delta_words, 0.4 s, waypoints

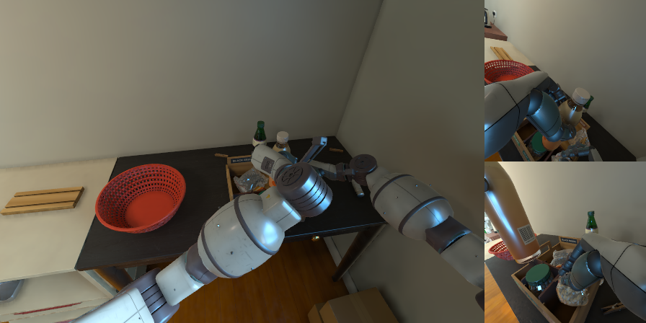R 196 640 571, -67 70 -24, -48 -17 86, 0, tips 16 47 153, 30 61 154, 6 71 154. L 108 437 514, 38 55 74, 89 -1 -45, 50, tips 22 -16 153, 29 -88 155, 5 -86 155. Base. Head 8 42. Camera 1533, 0 67 74, 100 0 0

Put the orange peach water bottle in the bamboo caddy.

R near 1 tipaway 0t507509498i500494498m500499500 L right 71 down 18 near 42 tipnear 1 cw 2 close 14t502482498i500512497m500504499
